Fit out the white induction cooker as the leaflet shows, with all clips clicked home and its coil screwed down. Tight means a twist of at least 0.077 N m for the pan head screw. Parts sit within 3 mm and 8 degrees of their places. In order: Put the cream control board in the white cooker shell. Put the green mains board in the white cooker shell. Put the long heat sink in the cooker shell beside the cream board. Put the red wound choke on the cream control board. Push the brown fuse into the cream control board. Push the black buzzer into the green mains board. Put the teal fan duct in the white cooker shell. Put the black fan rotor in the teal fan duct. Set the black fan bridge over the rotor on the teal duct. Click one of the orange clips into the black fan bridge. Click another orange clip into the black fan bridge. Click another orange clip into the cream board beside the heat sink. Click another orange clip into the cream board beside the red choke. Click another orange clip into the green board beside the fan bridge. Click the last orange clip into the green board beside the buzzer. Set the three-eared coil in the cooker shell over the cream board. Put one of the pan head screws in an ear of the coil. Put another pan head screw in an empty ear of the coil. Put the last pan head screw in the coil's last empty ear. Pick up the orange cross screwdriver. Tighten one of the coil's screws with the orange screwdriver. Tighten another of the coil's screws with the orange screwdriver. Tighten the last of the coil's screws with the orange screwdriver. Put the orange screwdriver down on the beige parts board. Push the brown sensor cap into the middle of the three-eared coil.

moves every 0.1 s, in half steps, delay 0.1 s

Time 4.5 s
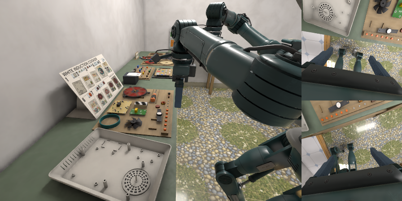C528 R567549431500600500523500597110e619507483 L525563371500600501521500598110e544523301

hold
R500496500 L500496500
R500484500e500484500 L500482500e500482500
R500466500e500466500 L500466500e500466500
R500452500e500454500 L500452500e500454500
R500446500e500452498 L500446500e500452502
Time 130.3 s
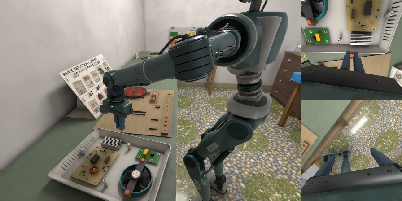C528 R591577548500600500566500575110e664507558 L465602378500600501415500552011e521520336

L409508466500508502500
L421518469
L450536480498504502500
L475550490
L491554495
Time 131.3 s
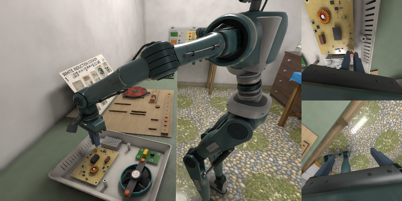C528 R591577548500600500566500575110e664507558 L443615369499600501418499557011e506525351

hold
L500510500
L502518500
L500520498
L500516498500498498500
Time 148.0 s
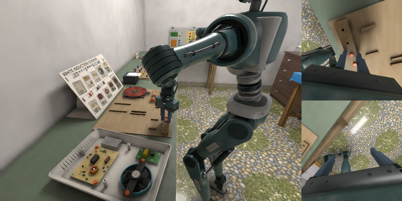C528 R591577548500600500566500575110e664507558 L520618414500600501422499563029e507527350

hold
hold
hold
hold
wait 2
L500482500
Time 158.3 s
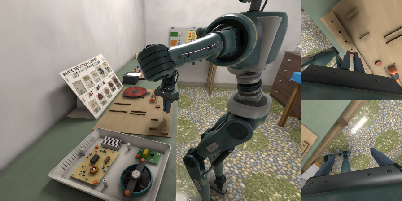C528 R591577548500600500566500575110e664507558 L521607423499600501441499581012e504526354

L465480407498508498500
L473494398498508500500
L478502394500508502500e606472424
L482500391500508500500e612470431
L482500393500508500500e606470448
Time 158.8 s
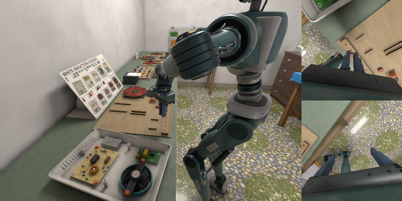C528 R591577548500600500566500575110e664507558 L513602400500600501447499585012e527517332

L482500393500510500500e595470465
L484500393498510500500e588472474
L487500397498510502500e577472483
L489508405500508500500e557478491
L491518421500508500500e534488497
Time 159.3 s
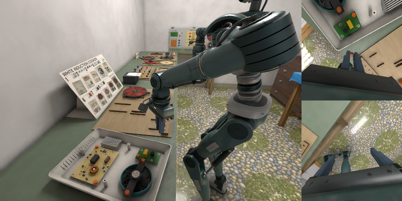C528 R591577548500600500566500575110e664507558 L509601371499600501454499589012e552510322

L493536450e506502499
L496550480e480512502
L498552496e470514503
L500544500e470512505
L500526500e486508501
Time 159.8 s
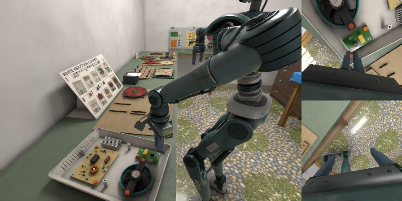C528 R591577548500600500566500575110e664507558 L508611360499600501457499590012e553510322

hold
L500500500
L500500500
L500502500
L500510500
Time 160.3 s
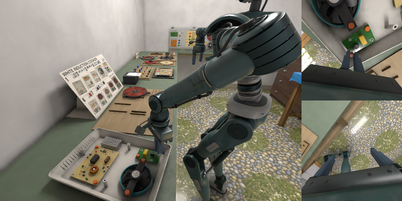C528 R591577548500600500566500575110e664507558 L508615360499600501457498590012e551511322

L500518500
L500522500
L500518502
L500510502
L500504500
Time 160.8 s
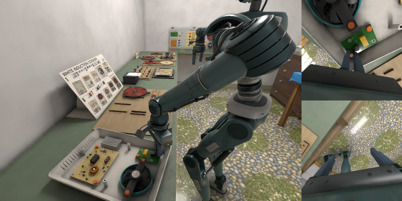C528 R591577548500600500566500575110e664507558 L508619360499600501457499590012e548512323

hold
hold
L500502500500500500510
L500502500500500500505
hold
hold
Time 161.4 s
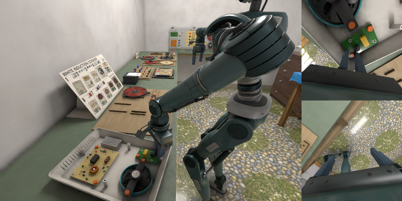C528 R591577548500600500566500575110e664507558 L508619360499600501457499590016e548512323

L500496500
L500486500
L500482500
hold
hold
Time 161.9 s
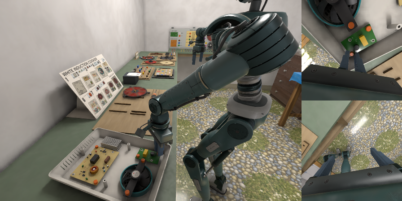C528 R591577548500600500566500575110e664507558 L508617360499600501457498590017e549511323

L500500500
L500500500500500500490
hold
L500500500
hold
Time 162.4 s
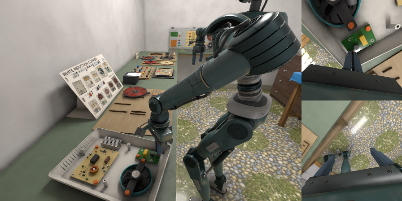C528 R591577548500600500566500575110e664507558 L508616360499600501457498590003e550511323

L500506500
L500514500
L500522500
R500500500 L498526500e484514503
L498530500e484516503
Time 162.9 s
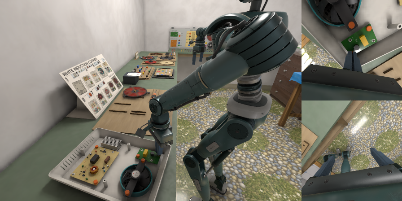C528 R592577549500600500566500575110e664507558 L508617360498600501457499590003e548511323

hold
hold
hold
L498512500
L498492500
L498458500
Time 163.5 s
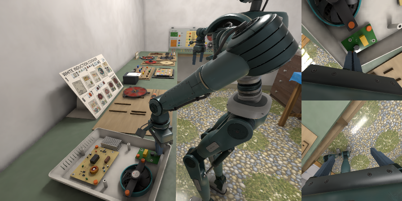C528 R592577549500600500566500575110e664507558 L508617360499600501457499590003e549512323

L500420500500500500500e548476494
L502400500e562472492
L500400500e560474495
L500418500e544480498
L500442500
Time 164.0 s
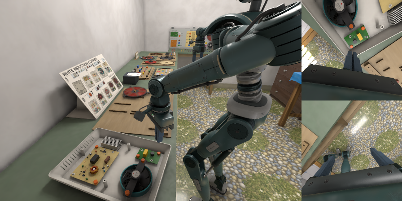C528 R591577548500600500566500575110e664507558 L508598360499600501457498590003e561506321

L500468500
hold
hold
hold
B501498497
B504493490
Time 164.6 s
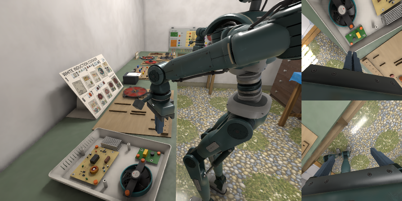C528 R591577548500600500566500575110e664507558 L508590360499600501457499590003e564504321

B508489484
B508489485
hold
hold
hold
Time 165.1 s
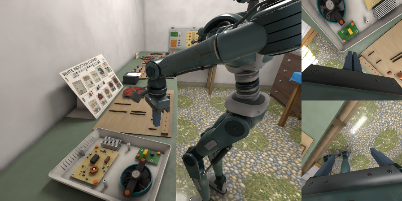C528 R597577555500600500569500572110e670507561 L506590370499600501460499592003e560504328

hold
hold
hold
hold
R500502500 L500502500
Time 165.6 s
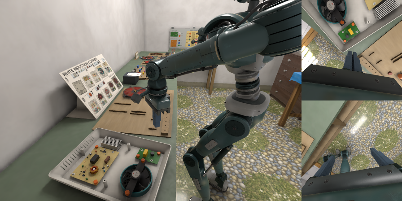C528 R596577554500600500569500572110e669507560 L506590369499600501460499592003e561504328

R500514500e500512500 L500512500e500512500
R500530500e500530500 L500530500e500530500
R500544500e500544500 L500544500e498542500
R500550500e500546500 L500550500e496544500
R500550500e500544500 L500550500e496544500
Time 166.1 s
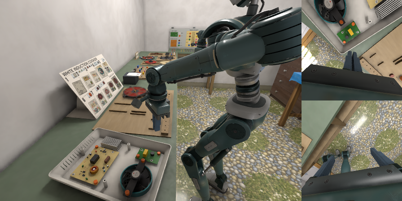C528 R596583554501600500569500572110e669513560 L506596369499600501460499592003e560510328

R500544500e500544500 L500546500e500544500
R500528500e502538500 L500530500e506540499
R500512500 Le506524499
hold
hold
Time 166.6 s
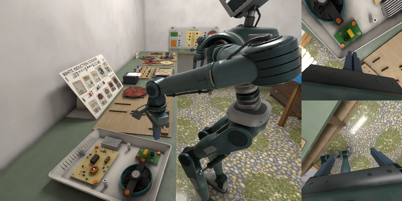C528 R596592554501600500569500572110e670523560 L506606369499600501460499592003e561520328

L500502500
hold
L499502506500500500537
L494500525
L488500547
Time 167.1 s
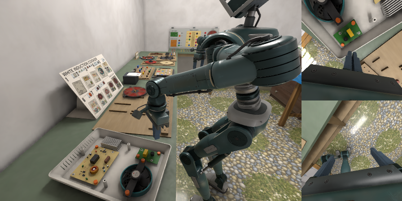C528 R596592554500600500569500572110e670522560 L505606369499600501460499592003e560520328

L481502574
L474502593
L471502603500502500500e398534525
L473502603e401540533
L473500605
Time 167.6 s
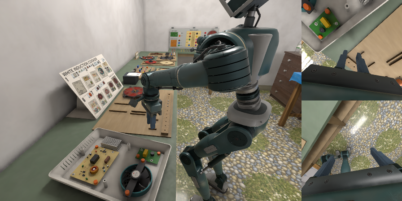C528 R596592554501600500569500572110e670522560 L500606391499600501461499592033e541525332

L473500605
L473500603
L473502605500502500500
L473502605
L473500605
